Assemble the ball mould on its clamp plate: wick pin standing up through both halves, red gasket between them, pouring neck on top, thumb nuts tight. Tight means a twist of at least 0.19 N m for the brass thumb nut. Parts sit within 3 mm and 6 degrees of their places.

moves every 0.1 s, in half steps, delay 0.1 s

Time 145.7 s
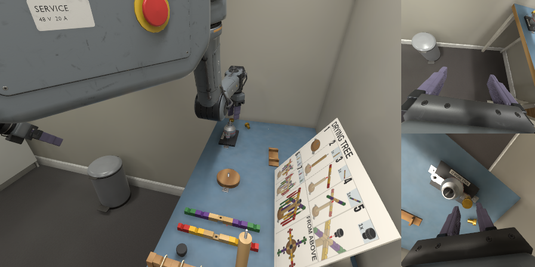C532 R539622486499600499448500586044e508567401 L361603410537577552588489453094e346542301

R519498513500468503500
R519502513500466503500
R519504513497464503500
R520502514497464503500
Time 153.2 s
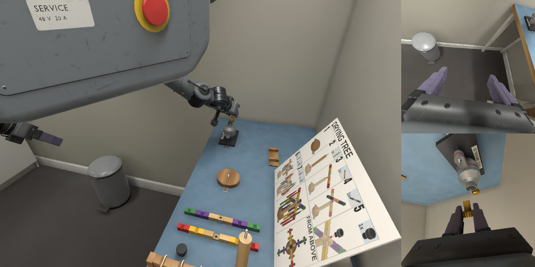C532 R536611471543563565416501554025e440527423 L360603410537577552588489453094e346542301

R483502472522522483500e477520438
R484514469521520484500e485524441
R485526473518518484500e496528453
R487536479514514488500
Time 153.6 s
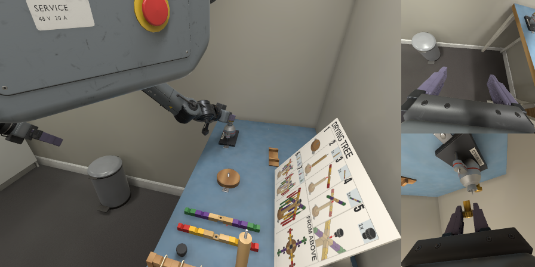C532 R532613465560545566426500567025e435531410 L360603410537577552588489453094e346542301

R494540487508508493500
R498536494502504496500
R500528500
R501518502500500500500
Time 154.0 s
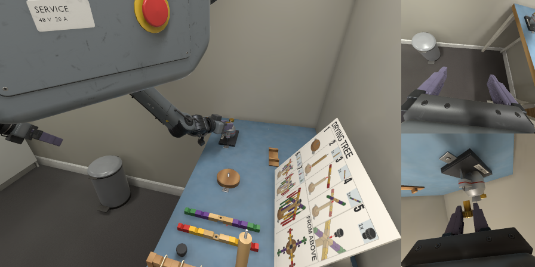C532 R530621462568537564431500573025e438537406 L361603410537577552588489453094e346542301

R501510502
R500506500
hold
hold
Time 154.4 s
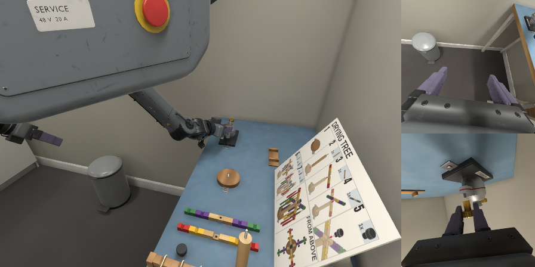C532 R530624462568537564431500573025e439539405 L361603410537577552588489453094e346542301

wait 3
R503500500
R504502499501498502500
R503506500
R502510499
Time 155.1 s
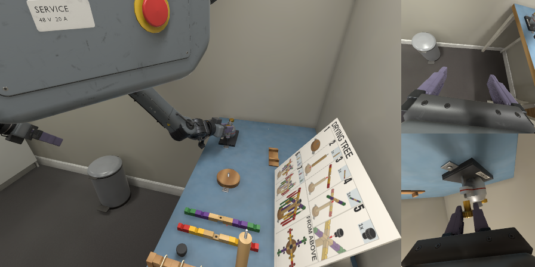C532 R531624462567537564431500572025e439539405 L360603410537577552588489453094e346542301

R500510500
R500510500
R500510500
R500508500
